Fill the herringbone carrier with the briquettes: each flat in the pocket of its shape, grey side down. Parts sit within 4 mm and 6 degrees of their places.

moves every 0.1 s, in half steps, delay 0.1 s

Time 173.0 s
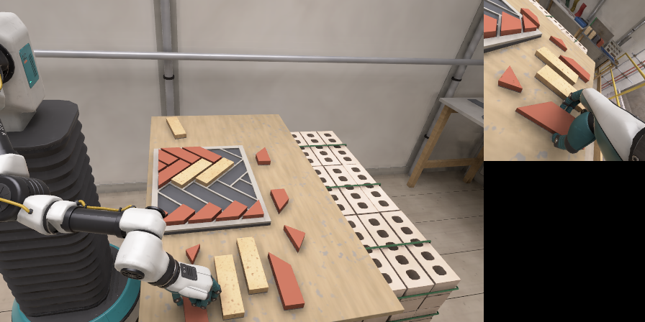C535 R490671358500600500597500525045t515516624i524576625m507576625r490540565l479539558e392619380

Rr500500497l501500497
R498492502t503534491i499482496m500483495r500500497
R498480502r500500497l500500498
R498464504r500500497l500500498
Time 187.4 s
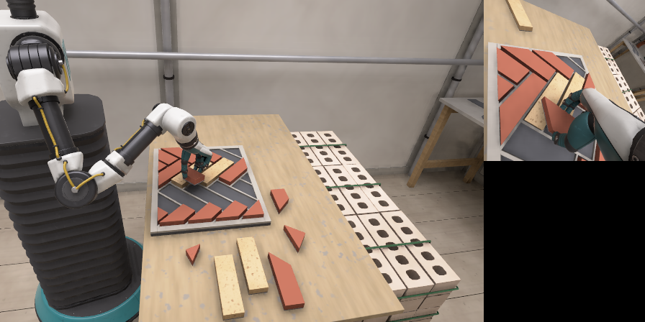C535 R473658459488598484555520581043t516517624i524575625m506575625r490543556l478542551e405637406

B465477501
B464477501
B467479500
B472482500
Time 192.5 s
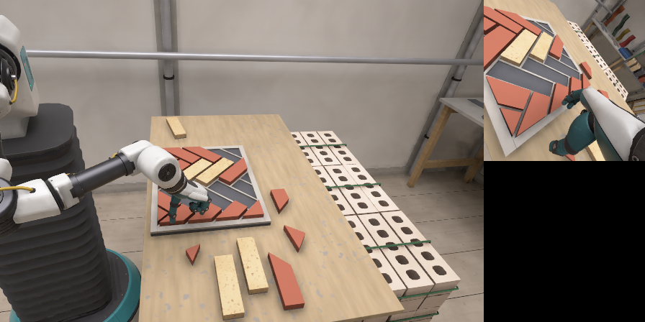C535 R482656407491599493580511560074t515502624i524592626m507591626r490540564l479539557e396604359

R562496416503530492500r500500502l500500502
R561498414503528492500
R561502414503528492500
R558506418502528494500
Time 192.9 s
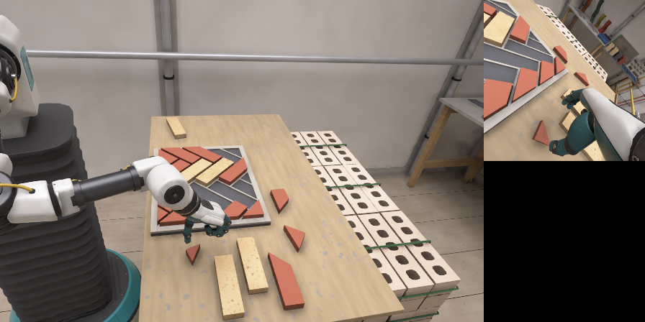C535 R495657389495600498591506541074t515502624i524592626m507591626r490540566l479539559e398605361

R556514424502526494500
R549520434500524494500
R536522451498518494500
R522516468498512496500
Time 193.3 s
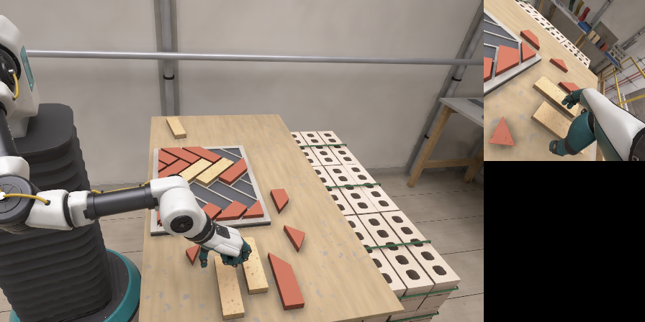C535 R506659375498600501597502526074t515502624i524592626m507591626r490540566l479539559e403611367

R511508485498506498500
hold
hold
hold
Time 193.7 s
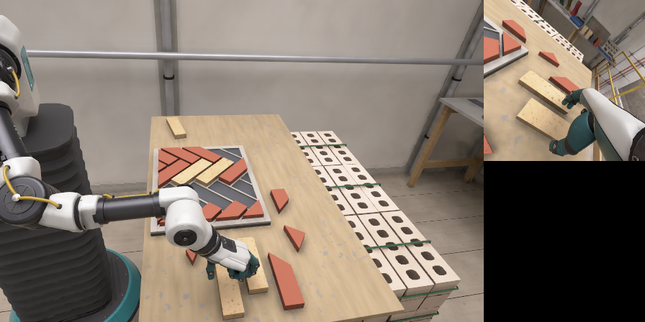C535 R510662370500600500598500520074t515502624i524592626m507591626r490540566l479539559e406614371

hold
hold
R496496502
hold
R496496502
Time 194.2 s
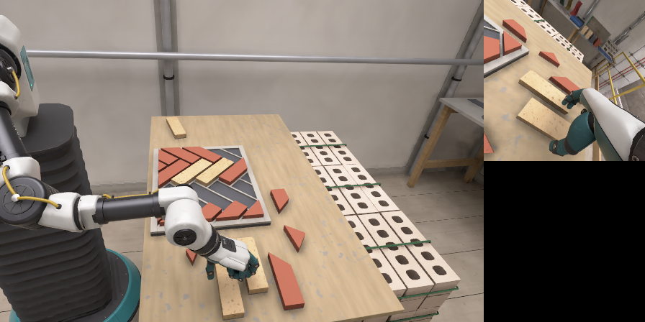C535 R509662370500600500598500520074t515502624i524592626m507591626r490540566l479539559e406614371

hold
hold
R498510502t500505500i500496500m500495500
R496524502
R496532502t500505500i500496500m500495500
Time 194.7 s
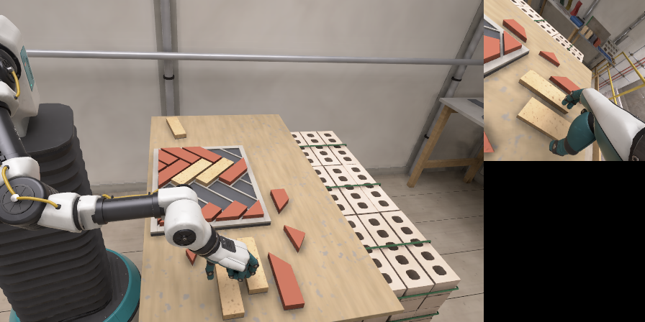C535 R509664370500600500598500520070t515505624i524590626m507589626r490540566l479539559e406615372

R498530502t500505500i500496500m500495500
R498522502t500505500i500496500m500495500
R498514502t500504500i500495500m500495500
Rt500504500i500495500m500494500
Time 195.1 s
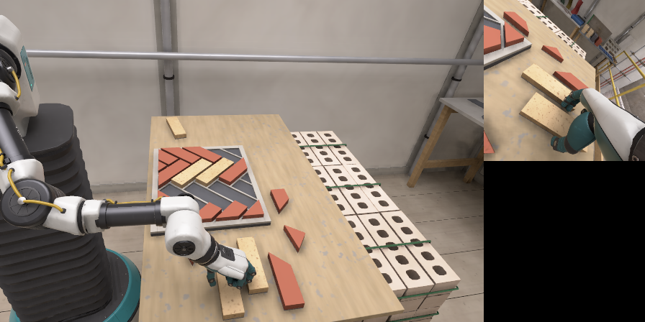C535 R509670370500600500598500520058t515511624i524585626m506583626r490540566l479539559e406618374

Rt500504500i500495500m500494500
R496498502t500504500i500495500m500494500
Rt500504500i500495500m500499499
R496496502500502500500t500504500i500495500
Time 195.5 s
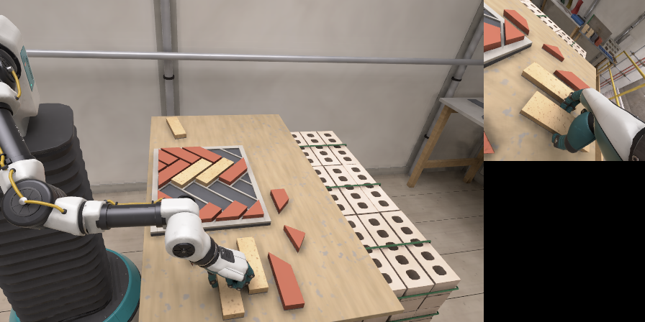C535 R509671370500600500598500520048t515515624i524578626m506578626r490540566l479539559e406618374

Rt500501500i500499500m500498499
Rt501512498i499493499m500491498r500500499l500500499
Rt502525494i498487497m499485496r500500497l501500497
Rt503533490i498482496m499481494
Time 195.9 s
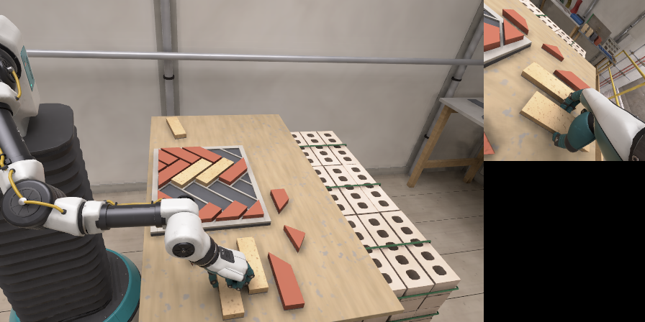C535 R509671370500600500598500519044t515517624i524577625m506577625r490540565l479539558e406618374

R498496502t503532491m499482495r500500497l501501497
R498494502t503533490i499482496m500481494r500500497l501501497
R498480502
R496464502r500500497l500500498
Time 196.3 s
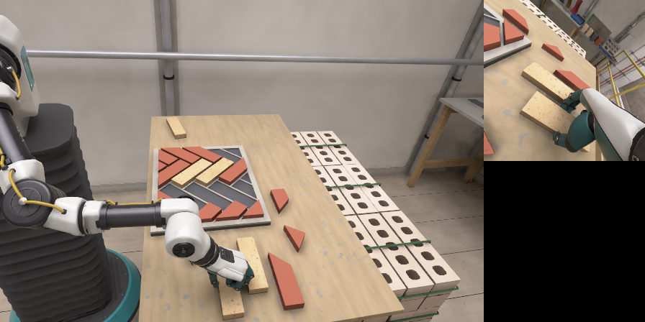C535 R509671370499600500598500519043t515518624i524576625m507576625r490540561l479540554e406618374

R493444510500498500500
R488432521500494500500r500501497l500500498
R476436548500486502500
R460452575498478506500
